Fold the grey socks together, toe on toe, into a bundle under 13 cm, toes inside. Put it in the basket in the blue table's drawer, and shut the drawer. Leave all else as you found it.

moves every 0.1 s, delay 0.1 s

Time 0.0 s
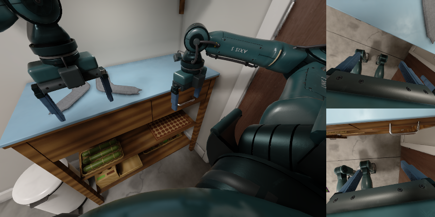C542 R519575343500600499577500564110e591532327 L447555313500600499577500564110e404510253 E461542

hold
L499500500
L497500499500501499500
L492500497501502498500
L487500494502503497500e484508490
L482500492503504497500e479513486
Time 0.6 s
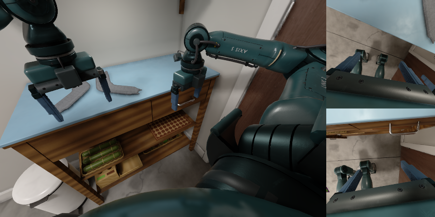C542 R519575343500600499577500564110e591532327 L445555312502600500578498562110e400512250 E461542

L477500489504505496500e475515481
L473500486505505496500e472518476
L468501484506505496500e471520472
L464502481507506497500e470523466
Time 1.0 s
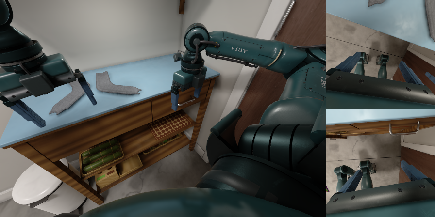C542 R519575343500600499577500564110e591532327 L434555307508599507582489556110e388519240 E461542

L462503477508506498500e471526461
L460504474509504500500e474524456
L459505471509503502500e478524453
L459506468508503504500e482524451
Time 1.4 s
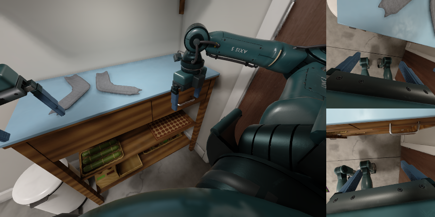C542 R519575343500600499577500564110e591532327 L417557297511597519586481548110e376530221 E461542

L461507466507502506500e487520451
L463506465507502507500e491519449
L466506464506501509500e495516451
L471506465504500509500e499511455
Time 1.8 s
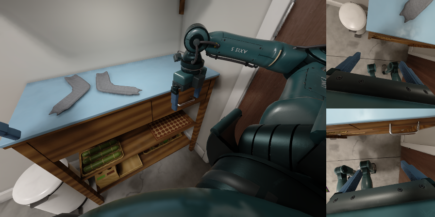C542 R519575343500600499577500564110e591533327 L400560281503595530589483543110e372539199 E461542

Re499502501 L476504467502500509500e502507460
L479503471501500509500e504506466
L483502475501500508500e505503471
L488502480500500507500e504502476
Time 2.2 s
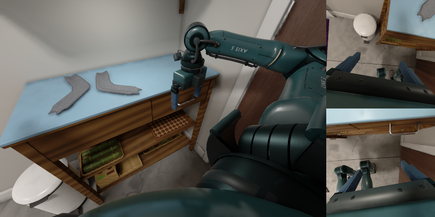C542 R519575343500600499577500564110e591533327 L390561268490593534591494542110e374541183 E461542

L492501486500500505500e504500485
L496500492499500503500
hold
L500501500500500500500
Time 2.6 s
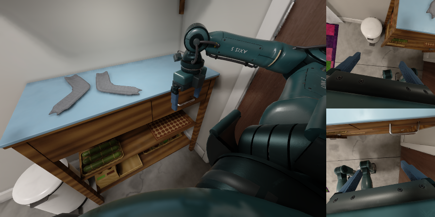C542 R519575343500600499577500564110e591533327 L387562262484593534591500542110e375542178 E461542

hold
hold
L500500500 E502500
E517503
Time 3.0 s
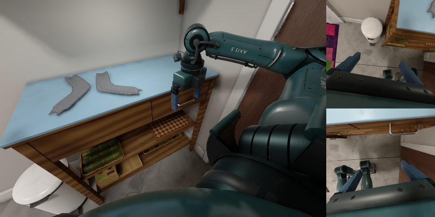C542 R520575343500600499577500563110e591533327 L387562262484593534591500542110e375542178 E461542

E546507
E580512
E610517
E627520
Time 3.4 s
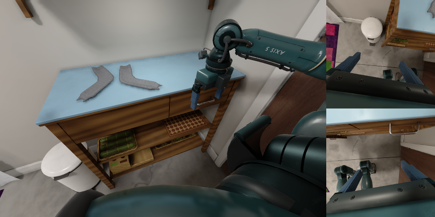C544 R550574333500600499592500539110e614532298 L400561292495593537599500515110e365541215 E477544

E630520
E618518
E592514
E556509
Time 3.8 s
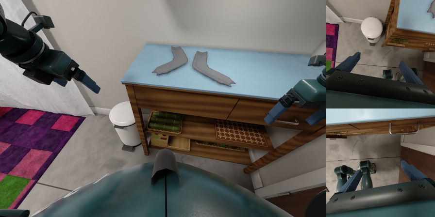C549 R594573294500600499599500489110e632530231 L444560333514593535593500464110e375539284 E507549

hold
hold
hold
hold
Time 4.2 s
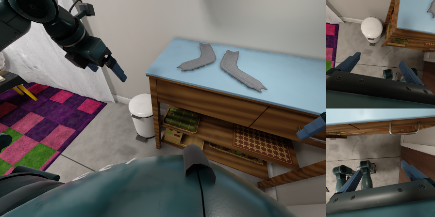C550 R599572285500600499598500479110e631530219 L454559338517593534589500455110e380539295 E512550

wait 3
B502503495
B506508486
B511513475
B515518466
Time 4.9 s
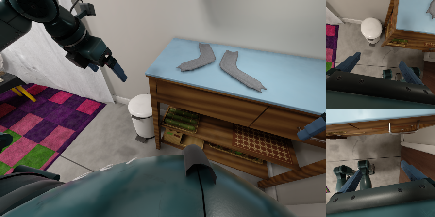C550 R599572285500600499598500479110e631530218 L454559338517593534589500455110e380539298 E512550

B519522458
B523526451
B526529444
B527531439
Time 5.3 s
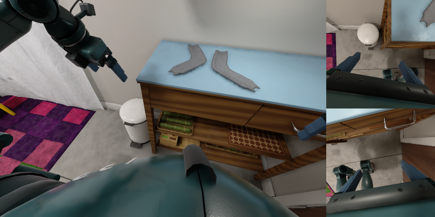C550 R599572285500600499598500479110e630530218 L454559338517593534589500455110e380539300 E512550

B529533436
B530534434
B531534434
B530533435
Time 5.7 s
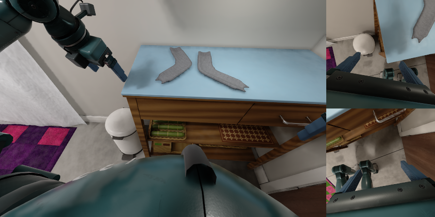C550 R599572285500600499598500479110e630530217 L454559338517593533589500455110e380539300 E512550

B528532437
B526530442
B524527448
B520523455
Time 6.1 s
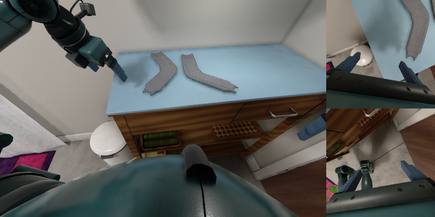C550 R599572285500600499598500479110e630530218 L454559338517593533589500455110e380539299 E512550

B516519463
B512515473
B508510482
B503504492
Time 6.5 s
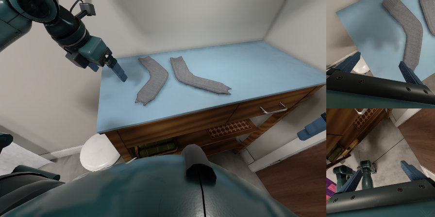C550 R599572285500600499598500479110e631530219 L454559338517593533589500455110e380539296 E512550

hold
hold
hold
hold
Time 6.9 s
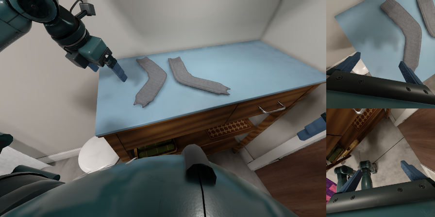C550 R599572285500600499598500479110e631530219 L454559338517593534589500455110e380539295 E512550

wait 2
R500501500e500497499 L500501500e499497498
Re500494499 Le498494497
Re500492499 Le498492497
Re500492498 Le498492496
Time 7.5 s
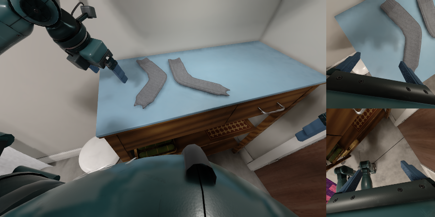C550 R599575285500600499598500479110e632530219 L454562338517593534589500455110e379539294 E512550

Re500490498 Le497490496
Re500488498 Le497488495
Re500486499 Le497486495
R500501500e500485499 Le497485495
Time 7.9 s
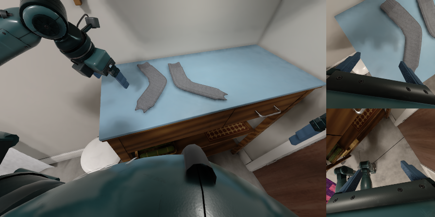C550 R599581285500600499598500479110e632531218 L454568338517593534589500455110e378540292 E512550

Re500485499 Le497486495
Re500485500 Le498487496
Re500484500 Le498487496
Re500484500 Le498486496
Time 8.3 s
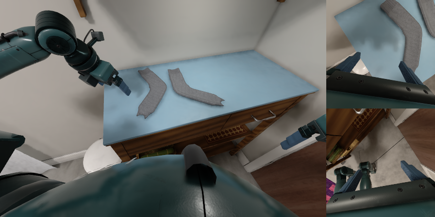C550 R599589285500600499598500479110e632532218 L454576338517593534589500455110e377542291 E512550

R501500501e500484501 Le499485496
Re500483502 Le499485497
Re500482502 L500500501e499485497
Re500481502 Le499486497
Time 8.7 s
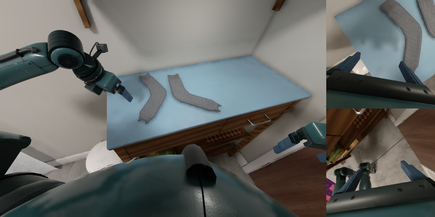C550 R599597285500600499598500479110e632533219 L454584338517593533589500455110e376544289 E512550

Re500480503 Le499485497
Re500480504 Le499484498
Re500482504 Le500486498
Re500482505 L500499500e500486498
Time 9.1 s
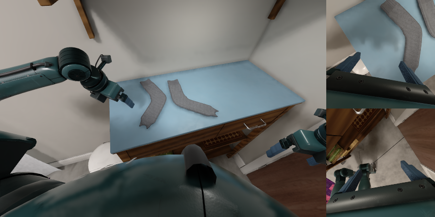C550 R599606285500600499598500479110e632533220 L454593338517593534589500455110e376546288 E512550

Re500484505 Le500488499
Re500488504 Le500492500
R500499500e500493502 Le500495500
R500498500e500496501 L500498500e500496500
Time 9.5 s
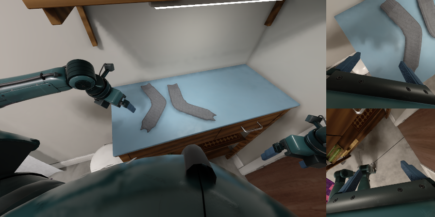C550 R599612285500600499598500479110e632533222 L454599338517593533589500455110e376548288 E512550

hold
hold
hold
R493479507504493501460 L519499514501491500460
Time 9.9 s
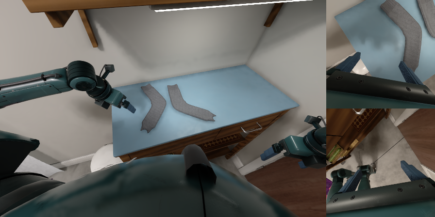C550 R599612285500600499598500479110e632533222 L454599338517593534589500455110e376548288 E512550

R486461516508487502460 L538499528502482500460
R475469529509484502460e501494516 L546500533502479500460
R465486539509484502460 L544500532502479500460
R459496544509484502460 L544500532502479500460
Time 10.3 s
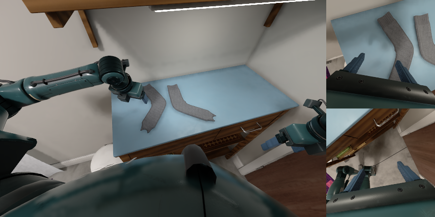C550 R589601297496599511600504501082e632531229 L471599351506592539598501483079e397558308 E512550

R459498545510484502460 L544499532502479500460
R458499545510484503463 L545499531502479500466
R458499544510485503500 L544499531502480500500
R459499545510485502500e482494547 L544500531503480500500
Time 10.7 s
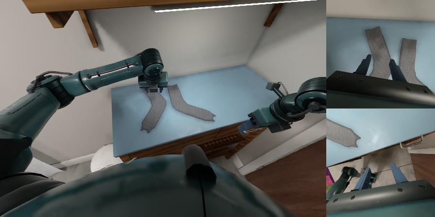C550 R571600316488596524596506526046e627526251 L491599365492591541599502515043e424561320 E512550

R459500545510484502500e480494544 L544501531503480500500
R460503543509485502500 L542505530502480499500
R463506540509486502500 L540508528502481499500
R469508534510485502500 L533509523503481500500
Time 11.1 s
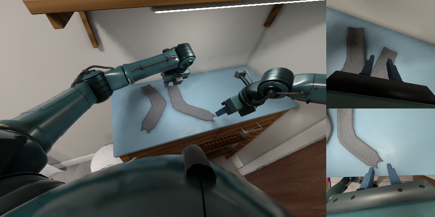C550 R553602335479592532588503547036e617526269 L509601378479589540590501544036e454558322 E512550

R477508526510485502500 L524510517503481500500
R487505515507490502500 L513507510502487500500
R496502506503496501500
hold
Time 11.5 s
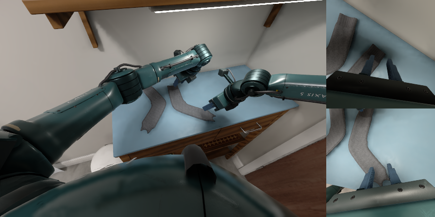C550 R546604342471588537580500560036e614529274 L516604382471588537580501561036e470555319 E512550

hold
R501500500
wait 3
R501500500
hold
hold
